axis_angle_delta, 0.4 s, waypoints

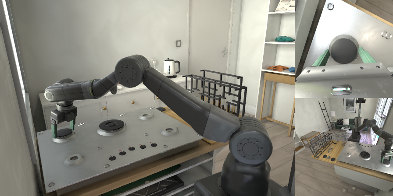R 647 529 78, 20 16 -97, 58 -81 -1, 90. Base. Camera -372 528 519, 88 -38 -30, -40 -91 -4

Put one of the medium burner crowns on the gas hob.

position: 0.0 -0.6 1.8; rotation: -0.72 -0.70 -0.01 0.5; gripper: 7.2
base: 0.0 0.0 0.0
